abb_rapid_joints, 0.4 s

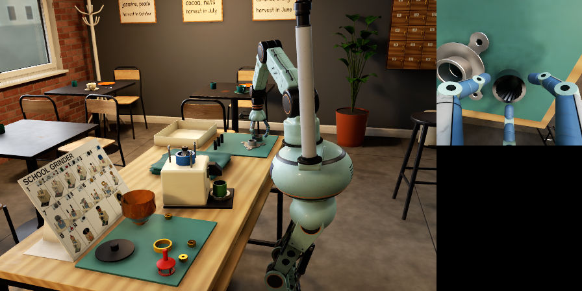R joints 60 55 81 6 41 42, 277 -515 41, -1 0 -100, -29 -96 0, 71, tips 0 -43 146, 38 22 146, -38 22 146. Torso joints 313. Base. Camera -187 1616 738, 29 -90 -33, -95 -30 -3
MoveAbsJ [60.3,55.4,81.4,5.9,41.2,42.3], vmax, fine, tool0;
g_MoveTo 71.2;
Set_thumb [0.0,-43.5,146.4];
Set_index [37.9,21.8,146.3];
Set_middle [-37.9,21.7,146.5];
Set_torso [313.3];
Set_base [0.0,0.0,0.0];

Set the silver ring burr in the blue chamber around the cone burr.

g_MoveTo 38.5;
Set_thumb [0.0,-29.0,145.6];
Set_index [25.1,14.2,145.5];
Set_middle [-24.7,14.2,145.7];
